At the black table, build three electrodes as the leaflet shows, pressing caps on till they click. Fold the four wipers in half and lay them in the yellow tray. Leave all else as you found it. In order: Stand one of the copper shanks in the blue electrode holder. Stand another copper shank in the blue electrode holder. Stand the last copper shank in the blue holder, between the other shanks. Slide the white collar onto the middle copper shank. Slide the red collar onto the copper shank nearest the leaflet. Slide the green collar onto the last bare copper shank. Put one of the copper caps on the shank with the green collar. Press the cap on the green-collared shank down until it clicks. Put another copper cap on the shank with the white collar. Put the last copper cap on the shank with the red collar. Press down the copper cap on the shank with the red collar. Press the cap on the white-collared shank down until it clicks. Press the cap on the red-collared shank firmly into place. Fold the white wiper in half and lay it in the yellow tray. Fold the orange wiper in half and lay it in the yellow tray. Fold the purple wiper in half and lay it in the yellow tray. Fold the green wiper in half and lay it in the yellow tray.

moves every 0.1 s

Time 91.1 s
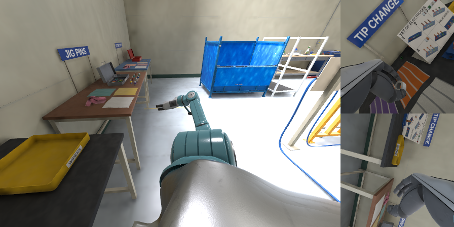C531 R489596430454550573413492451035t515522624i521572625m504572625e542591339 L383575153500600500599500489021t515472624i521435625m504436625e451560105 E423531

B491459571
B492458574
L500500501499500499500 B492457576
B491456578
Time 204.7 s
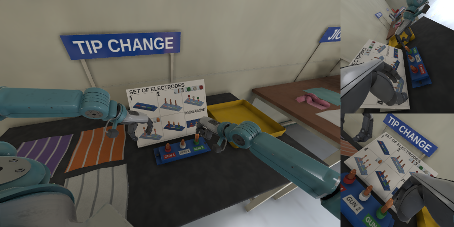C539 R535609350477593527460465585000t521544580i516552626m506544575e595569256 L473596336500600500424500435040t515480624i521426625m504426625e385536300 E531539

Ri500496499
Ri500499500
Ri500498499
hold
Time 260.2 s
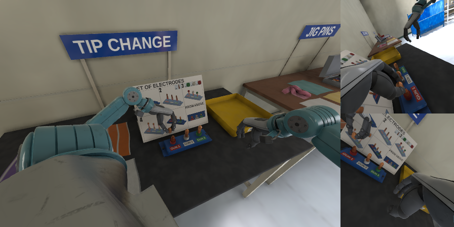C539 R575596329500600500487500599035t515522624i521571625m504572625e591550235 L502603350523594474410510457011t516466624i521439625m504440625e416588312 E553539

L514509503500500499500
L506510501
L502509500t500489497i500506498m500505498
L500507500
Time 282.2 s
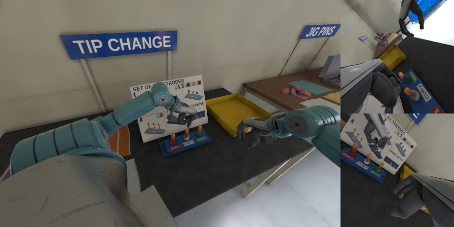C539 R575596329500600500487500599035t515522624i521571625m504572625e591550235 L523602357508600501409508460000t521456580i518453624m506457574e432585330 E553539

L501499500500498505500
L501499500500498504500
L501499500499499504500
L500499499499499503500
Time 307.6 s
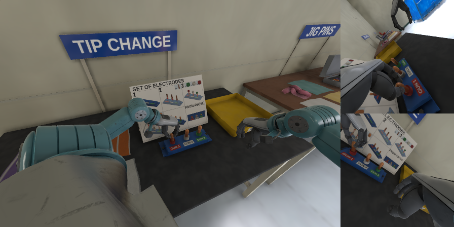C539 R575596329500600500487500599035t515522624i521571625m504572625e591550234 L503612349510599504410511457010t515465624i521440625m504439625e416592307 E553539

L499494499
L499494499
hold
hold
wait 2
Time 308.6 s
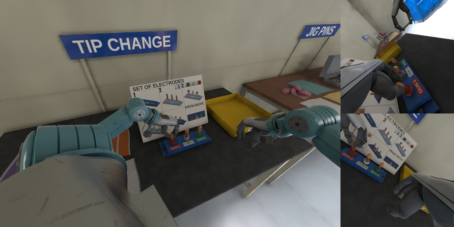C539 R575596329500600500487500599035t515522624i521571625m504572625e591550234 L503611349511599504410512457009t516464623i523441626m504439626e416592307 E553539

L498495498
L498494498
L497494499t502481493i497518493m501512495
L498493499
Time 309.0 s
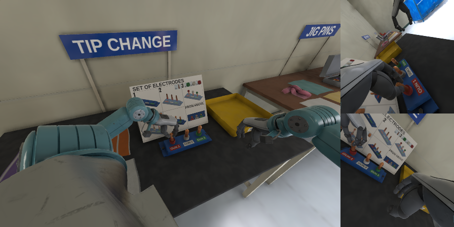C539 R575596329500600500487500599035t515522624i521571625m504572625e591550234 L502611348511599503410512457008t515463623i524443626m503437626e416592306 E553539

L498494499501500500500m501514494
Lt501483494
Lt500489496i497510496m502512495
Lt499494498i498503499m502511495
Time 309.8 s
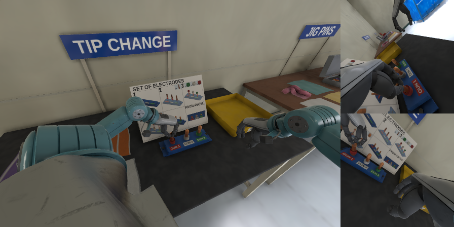C539 R575596329500600500487500599035t515522624i521571625m504572625e591550234 L502610348511599504410512457005t515461623i521449624m503434628e416592307 E553539

L499499501i500497501m501507497
L501500502500500501500t500500501i500499500m501503499
L504502503t500499500i500500501m501500500
L505504503499500503500t501500500i500499500m500499500
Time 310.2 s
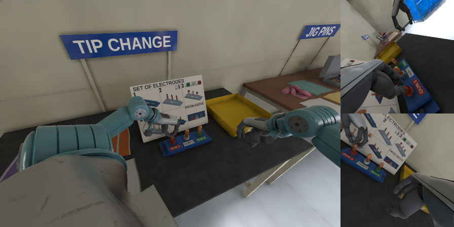C539 R575596329500600500487500599035t515522624i521571625m504572625e591550235 L503610349510599504410511457006t515462624i521448624m503434628e416591308 E553539

L505504503498500504500t500501500i500498500m500498500
L505503503498500504500t500503500i500497500m499497500
L504503503498500503500t500507500i501490501m500495499
L503503502499500503500t500515500i501480501m501493498
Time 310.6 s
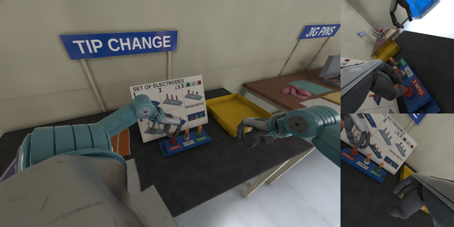C539 R575596329500600500487500599035t515522624i521571625m504572625e591550235 L505611350504600501410504457015t515467623i522443624m503430627e418590314 E553539

L502501502499500502500t500516500i500475501
Lt500510501i499484501m501498499
Li499496501
L501496500
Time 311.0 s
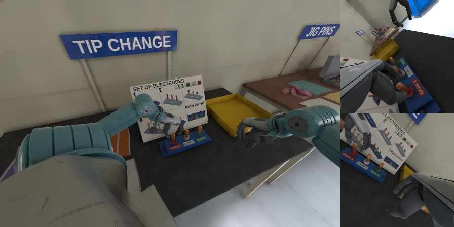C539 R575596329500600500487500599035t515522624i521571625m504572625e591550235 L505612350503600500410503457039t515479624i521425625m504426626e419589315 E553539

L501492500
L500487500500500501500
L500483499
L500482500
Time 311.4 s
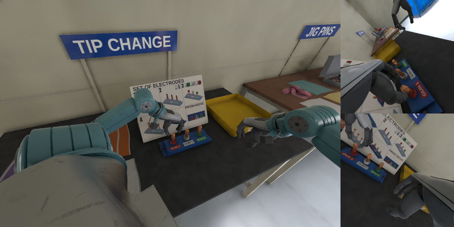C539 R575596329500600500487500599035t515522624i521571625m504572625e591550235 L505606350502600500410502457037t515479624i521427625m504426626e420587319 E553539

L500484500
L500488500
L500493500
hold
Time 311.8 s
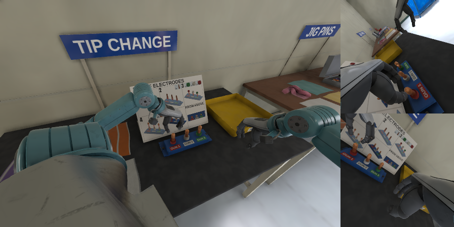C539 R575596329500600500487500599035t515522624i521571625m504572625e591550235 L505601350502600500410502457037t515479624i521427625m504426626e420585321 E553539

hold
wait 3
Lt504498500i500496500
Lt528486498i501481500m500488502
Lt548465486i503458493m500468502
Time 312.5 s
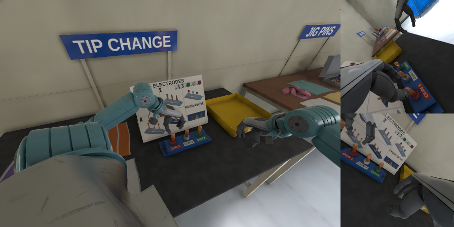C539 R575596329500600500487500599035t515522624i521571625m504572625e591550235 L505601350502600500410502457040t531473625i522415626m504420627e420585321 E553539

Lt548446469i505442478m500436488
Lt523436456i504455477m500436477
Lt496447460i502474482m501460481
Lm501481485
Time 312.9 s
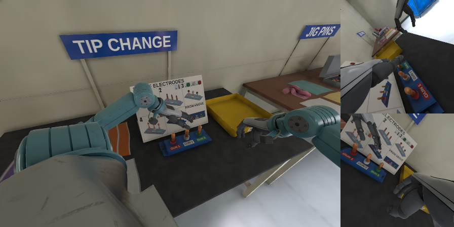C539 R575596329500600500487500599035t515522624i521571625m504572625e591550235 L505601350502600500410502457031t566404579i526362603m504353609e420585321 E553539

Lt488487492i501493493m500492492
Lt493496498
L500500500500500499500t496498501
L501501500501501498500t497499500m500499499
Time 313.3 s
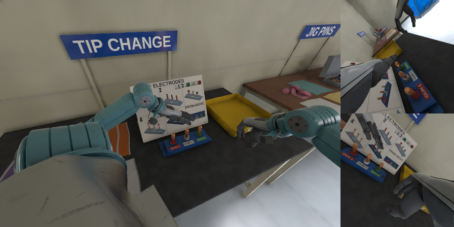C539 R575596329500600500487500599035t515522624i521571625m504572625e591550235 L506601350503600500410503457030t558397575i527357598m504347602e420585321 E553539

L501502499501502497500t493497500
L501503499501502496500t496498500
L502504500501503495500t496498500
L503504500502504494500
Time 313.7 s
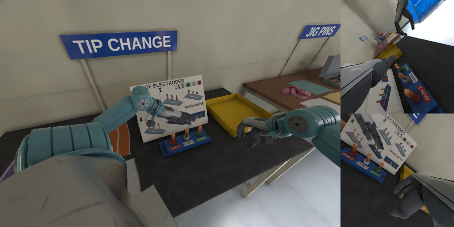C539 R575596329500600500487500599035t515522624i521571625m504572625e591550235 L507603350510600502408510461028t553395575i527357597m504347602e420588318 E553539

L503504499503504493500t499500500
L503505499503505492500
L504505499502505492500t501500500
L504506500502505492500t504501500
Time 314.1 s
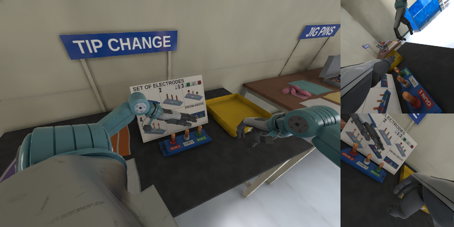C539 R575596329500600500487500599035t515522624i521571625m504572625e591550235 L509604350521598504408521468028t553395575i527357597m504347602e419592311 E553539

L504506500503505492500
L503506500503505492500
L503505499503505491500t501500500
L504505499502505491500t501500500
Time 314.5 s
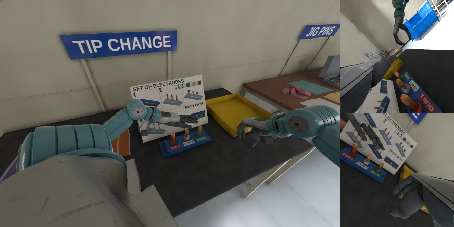C539 R575596329500600500487500599035t515522624i521571625m504572625e591550235 L511607350534594506409534476029t556396575i527357597m504347602e418595305 E553539

L504505500502505492500t501500500
L504506500502505492500
L504506500503505492500t501500500
L503506500503505492500t499500500
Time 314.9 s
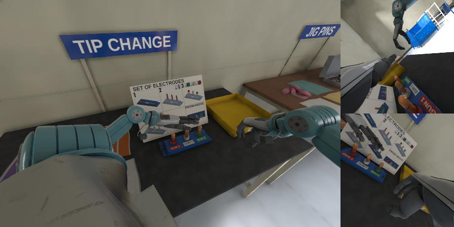C539 R575596329500600500487500599035t515522624i521571625m504572625e591550235 L513609350544590507412544484030t557397575i527357597m504347602e419598300 E553539

L503509499502504493500
L503513499501503494500
L502516500501502496500
L501519500
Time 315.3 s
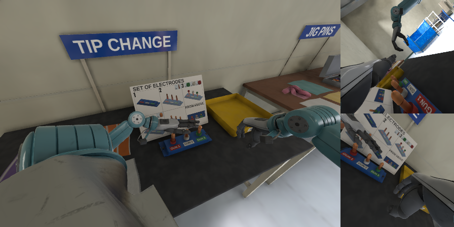C539 R575596329500600500487500599035t515522624i521571625m504572625e591550235 L514614350552585507416553489030t556397575i527357597m504347602e421601296 E553539

L500520500
L500517500
L500513500
L500509500
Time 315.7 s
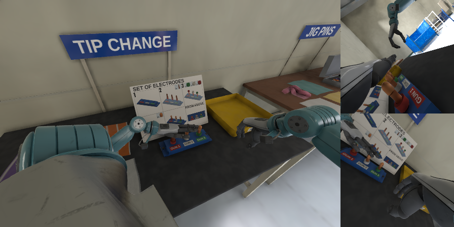C539 R575596329500600500487500599035t515522624i521571625m504572625e591550235 L514621350552585507416553489030t556397575i527357597m504347602e422602294 E553539

L500506500
hold
hold
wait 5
L500502500
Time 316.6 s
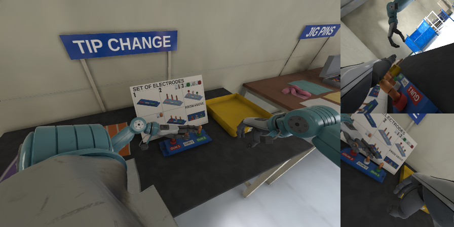C539 R575596329500600500487500599035t515522624i521571625m504572625e591550235 L514622350552585507416552489030t556397575i527357597m504347602e422603293 E553539

L500504500
L500506500
L500507500
L500507500
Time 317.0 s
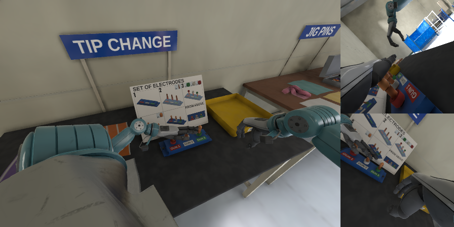C539 R575596329500600500487500599035t515522624i521571625m504572625e591550235 L514624350552585507416552489030t556397575i527357597m504347602e423603293 E553539

L500506500
L500505500
L500504500
L500503500
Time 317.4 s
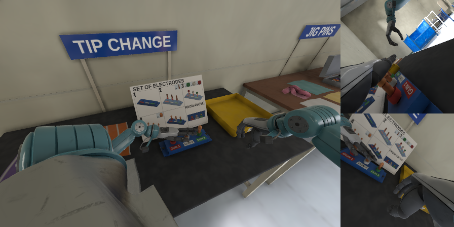C539 R575596329500600500487500599035t515522624i521571625m504572625e591550235 L514627350552585507416552489030t556397575i527357597m504347602e423604292 E553539

L500502500
hold
hold
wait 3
L500501499500505499500
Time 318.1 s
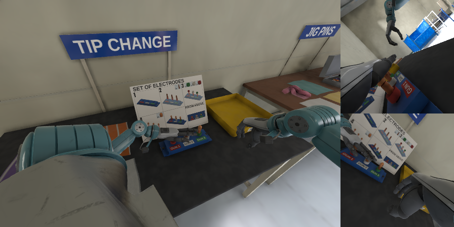C539 R575596329500600500487500599035t515522624i521571625m504572625e591550235 L514627350552585507415552489030t556397575i527357597m504347602e424604292 E553539

L500501498500509498500
L500501499500507498500
L500503499500503499500
hold
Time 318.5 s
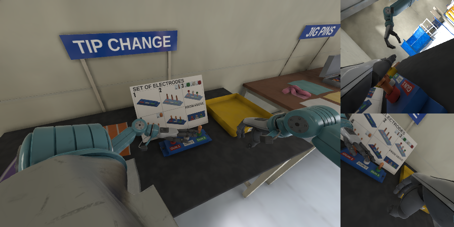C539 R575596329500600500487500599035t515522624i521571625m504572625e591550235 L514627349554584502416554497030t556397575i527357597m504347602e424604295 E553539

L500504500
hold
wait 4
L500505499
L500507499
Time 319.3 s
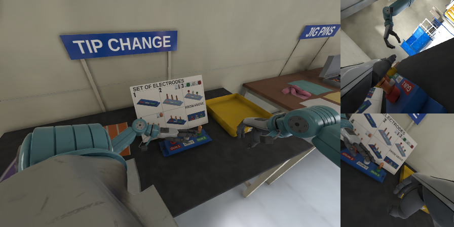C539 R575596329500600500487500599035t515522624i521571625m504572625e591550235 L514628349554584502416554497030t556397575i527357597m504347602e424603295 E553539

L500509499
L500510500
L499512500
L499513499
hold
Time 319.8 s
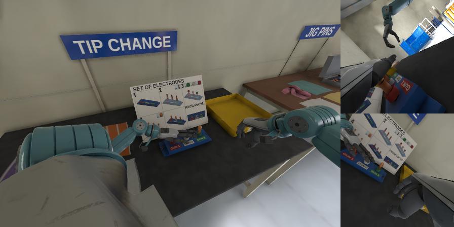C539 R575596330500600500487500599035t515522624i521571625m504572625e591550235 L514628349553585503415553498030t556397575i527357597m504347602e424604295 E553539

hold
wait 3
L500513499
L500515500
L500517499
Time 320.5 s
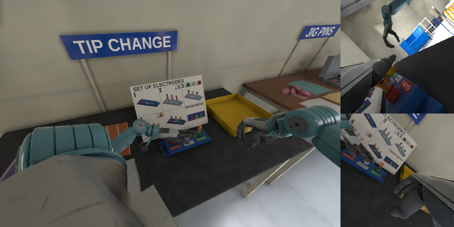C539 R575596330500600500487500599035t515522624i521571625m504572625e591550235 L514629350553585503415553498030t556397575i527357597m504347602e425603296 E553539

L500519499
L500520499
L500522499
hold
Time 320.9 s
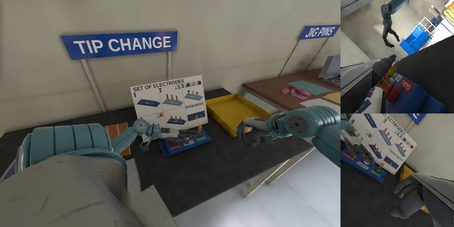C539 R575596330500600500487500599035t515522624i521571625m504572625e591550235 L515629350552585504415552498030t556397575i527357597m504347602e425604297 E553539

hold
hold
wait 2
L499517498
L499513498
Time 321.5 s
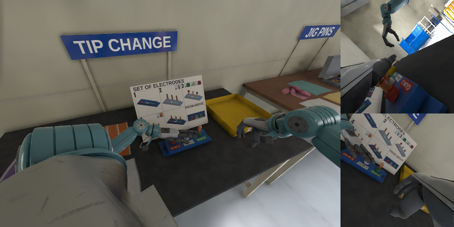C539 R575596330500600500487500599035t515522624i521571625m504572625e591550235 L514629350552586504414552498030t556397575i527357597m504347602e424603297 E553539

L499508498
L499503498
L500498499
L500494500
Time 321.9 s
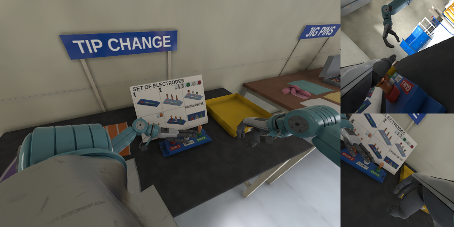C539 R575596329500600500487500599035t515522624i521571625m504572625e591550235 L514628349552585502415552498030t556397575i527357597m504347602e424603295 E553539

L500488500
L500483500
L500481500500500500500
L499482500499499502500
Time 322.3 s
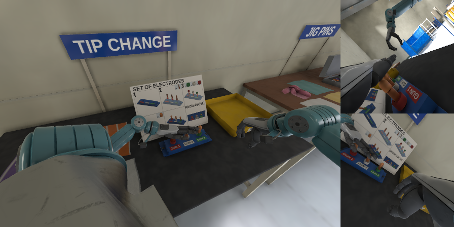C539 R575596329500600500487500599035t515522624i521571625m504572625e591550235 L514622349554584502416554497030t556397575i527357597m504347602e423602296 E553539

L498484500499496505500
L497487500498494507500
L497489501498494508500
L496491502498494508500
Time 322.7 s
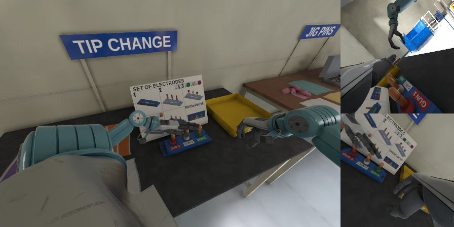C539 R575596329500600500487500599035t515522624i521571625m504572625e591550235 L513616349547588503412547491030t556397575i527357597m504347602e419598300 E553539

L496491501498494508500
L497490501498494509500
L497490501498494509500
L497490501498494508500e501495511
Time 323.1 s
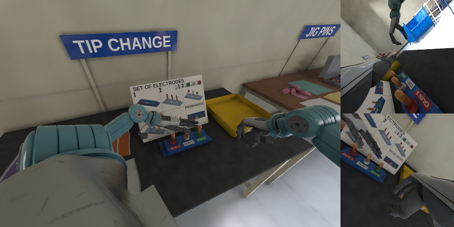C539 R575596329500600500487500599035t515522624i521571625m504572625e591550235 L511612350533594504408533480030t556397575i527357597m504347602e417594305 E553539

L496491501498494508500
L496491501498494509500
L496491501498494509500
L497491501498494508500
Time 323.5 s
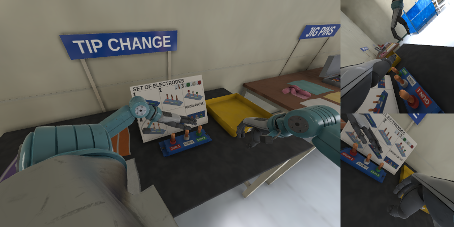C539 R575596329500600500487500599035t515522624i521571625m504572625e591550235 L508608350520598504407521471030t556397575i527357597m504347602e418591310 E553539

L497490501498494508500
L497490501498494509500
L497492501498495508500
L497493501498496507500
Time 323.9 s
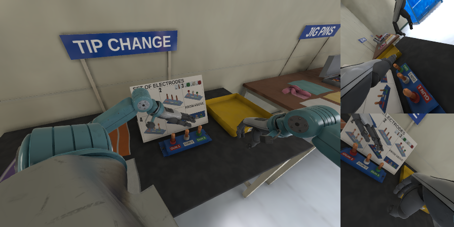C539 R575596329500600500487500599035t515522624i521571625m504572625e591550235 L507604350509600502408510463030t556397575i527357597m504347602e419587318 E553539

L498494501498496505500
L498495501499497504500
L498497500500498504500
L499498500500498503500
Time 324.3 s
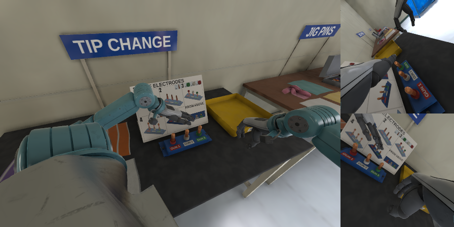C539 R575596329500600500487500599035t515522624i521571625m504572625e591550235 L505602351501600501409501458030t556397575i527357597m504347602e420583322 E553539

hold
hold
L500500500
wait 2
Lt510507504i498504505m500508507
Lt522532520i493516515m499543523
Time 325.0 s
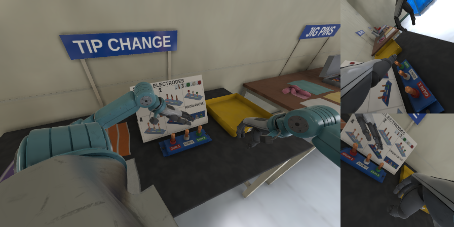C539 R575596329500600500487500599035t515522624i521571625m504572625e591550235 L505601351500600501410500457030t561400577i526359600m504351607e420582323 E553539

Lt514562538i491526521m500590510
Lt481586545i491532521m502596472
Lt442588531i494524513m503565453
Lt449560514
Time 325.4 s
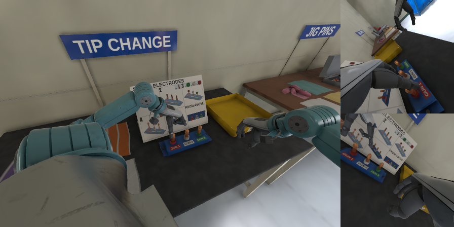C539 R575596329500600500487500599035t515522624i521571625m504572625e591550235 L505601351500600501410500457054t540492626i515392623m506454585e420582323 E553539

Lt464532500i499505502
Lt487512497m500501494
Lt492498500i500502501
Lt496490501i500508502
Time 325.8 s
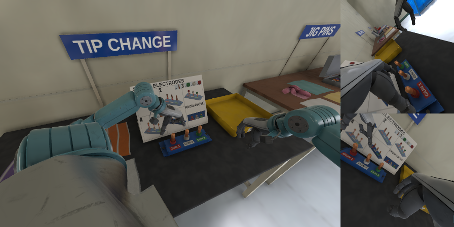C539 R575596329500600500487500599035t515522624i521571625m504572625e591550235 L505601351500600501410500457068t516509624i515396624m506456575e420582323 E553539

Lt498488501i500511502m500500499
Lt500489500i500512501
Lt500491500i500511500
Lt500490499i500509499
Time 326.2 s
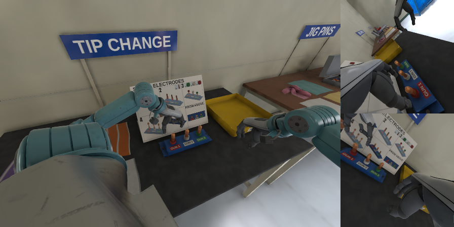C539 R575596329500600500487500599035t515522624i521571625m504572625e591550235 L505601351500600501410500457046t515495625i515411626m506456575e420582323 E553539

Lt500489500i500510500
Lt500489500i500511500
Lt500494500
Lt501493499i501508499m500500498
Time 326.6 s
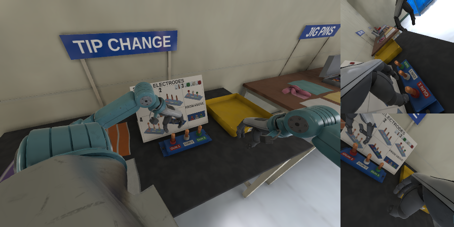C539 R575596329500600500487500599035t515522624i521571625m504572625e591550235 L505601351500600501410500457029t515484625i515423626m506456575e420582323 E553539

Lt500502500i500502500m500500499
Lt500498500i500503500
Lt500498500i500503500
Lt501483497i502517497m500500498
Lt500499500i500501500m500500501
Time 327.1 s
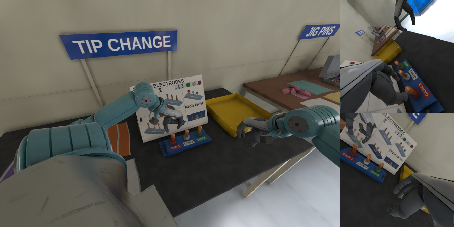C539 R575596329500600500487500599035t515522624i521571625m504572625e591550235 L505601351500600501410500457021t516479624i516430625m506456573e420582323 E553539

Lt500494499i500505499m500500501
Lt499506501i498492501
hold
Li499495501
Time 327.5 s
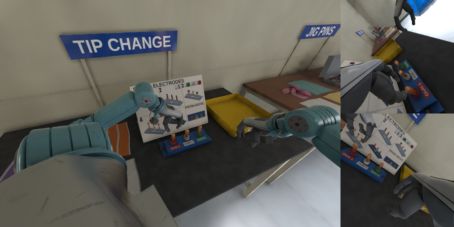C539 R575596329500600500487500599035t515522624i521571625m504572625e591550235 L505601351500600501410500457020t515478624i515429625m506456574e420582323 E553539

hold
hold
L500501500
L500503500
L500505500
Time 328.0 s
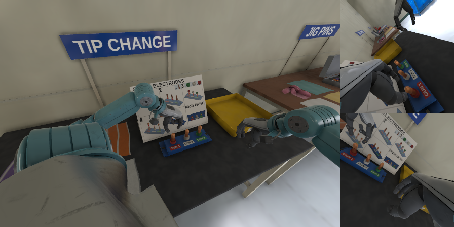C539 R575596329500600500487500599035t515522624i521571625m504572625e591550235 L505602351500600500410500457023t515479624i515427626m506456574e420583323 E553539

L500506500
L500508500
L500510500
L500511500
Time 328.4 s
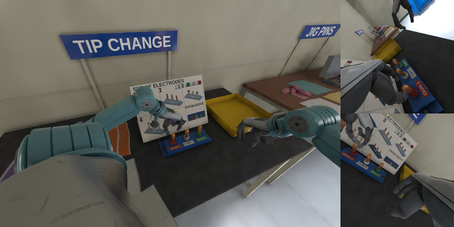C539 R575596329500600500487500599035t515522624i521571625m504572625e591550235 L505606351500600501410500457023t515479624i515427626m506456574e419584321 E553539

L500511500
L500511500
L500510500
L500509500
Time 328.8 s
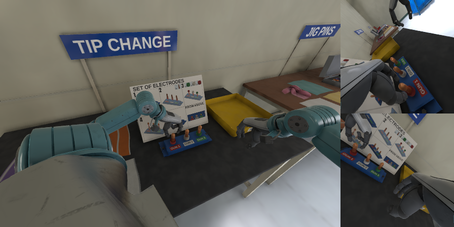C539 R575596329500600500487500599035t515522624i521571625m504572625e591550235 L505610351500600500410500457023t515479624i515427626m506456574e419586319 E553539

L500507500
L500505500
L500504500
hold
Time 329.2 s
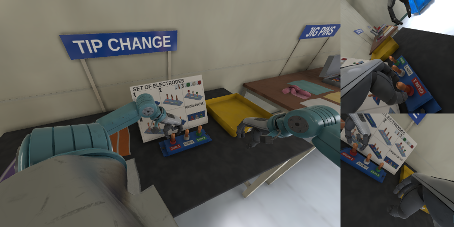C539 R575596329500600500487500599035t515522624i521571625m504572625e591550235 L505613351500600501410500457023t515479624i515427626m506456574e419586318 E553539

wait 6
Lt500494500i500506500
Lt500489500i500512500
Lt500488500i501513500
Lt500490500i500507500
